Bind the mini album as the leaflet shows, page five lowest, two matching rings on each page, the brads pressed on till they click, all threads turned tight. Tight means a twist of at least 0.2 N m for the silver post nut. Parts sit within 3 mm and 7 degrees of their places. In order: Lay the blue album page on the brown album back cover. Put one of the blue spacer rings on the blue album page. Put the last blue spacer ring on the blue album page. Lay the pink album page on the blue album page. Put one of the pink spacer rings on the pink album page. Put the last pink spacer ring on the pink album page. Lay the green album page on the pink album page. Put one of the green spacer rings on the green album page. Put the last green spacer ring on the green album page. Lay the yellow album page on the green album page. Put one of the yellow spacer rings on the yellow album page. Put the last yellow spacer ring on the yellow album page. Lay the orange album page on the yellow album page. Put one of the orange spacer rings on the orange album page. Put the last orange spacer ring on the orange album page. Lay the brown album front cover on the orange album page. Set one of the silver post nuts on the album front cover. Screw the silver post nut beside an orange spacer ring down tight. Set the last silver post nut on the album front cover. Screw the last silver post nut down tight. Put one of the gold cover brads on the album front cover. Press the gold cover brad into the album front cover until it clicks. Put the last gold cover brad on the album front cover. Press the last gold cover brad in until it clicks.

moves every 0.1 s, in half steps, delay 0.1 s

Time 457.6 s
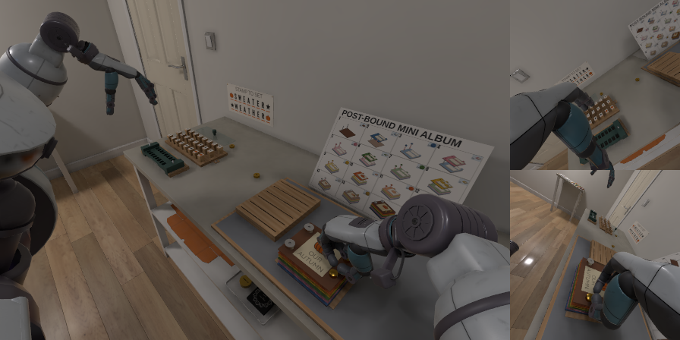C533 R543615336499600503453497588014t523534638i525582640m509554589e547569201 L396570460500600500424500436119t521514652i530370654m506370654e292589424

R541424438t498486501m500500504e476486456
R554436425t500494500
R554436424
R550440428
R543446434t501500500
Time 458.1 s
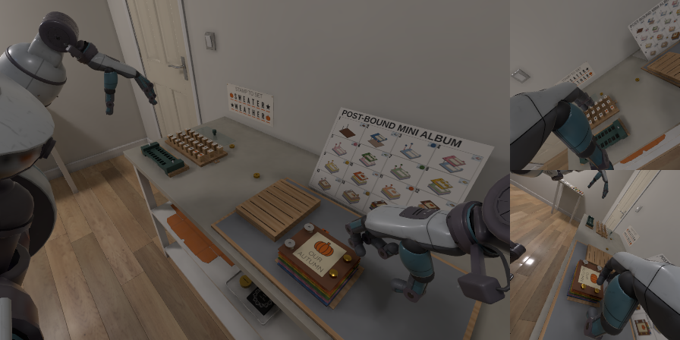C533 R554597318499600504453496588035t523520640i523596642m509554592e540567190 L396569460500600500423500436119t521514652i530370654m506370654e292589424

R534460449
R525474465
R514488484
hold
R500500500
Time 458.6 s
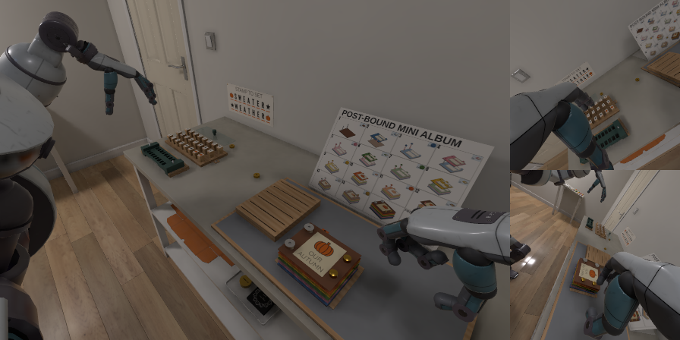C533 R560591310499600504453496588035t523520640i523596642m509554592e538567186 L396570460500600500424500436119t521514652i530370654m506370654e291589424

hold
hold
hold
hold
hold
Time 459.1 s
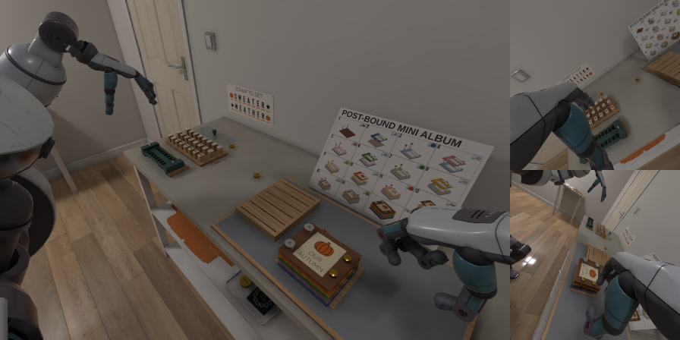C533 R560591310499600503453497588035t523520640i523596642m509554592e538567186 L396570460500600500424500436119t521514652i530370654m506370654e291589424

hold
hold
hold
hold
hold
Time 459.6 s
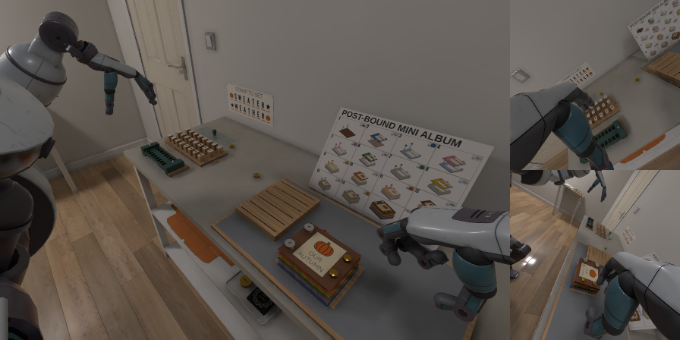C533 R560591310499600503453497588035t523520640i523596642m509554592e538567186 L396570460500600500424500436119t521514652i530370654m506370654e291589424

done
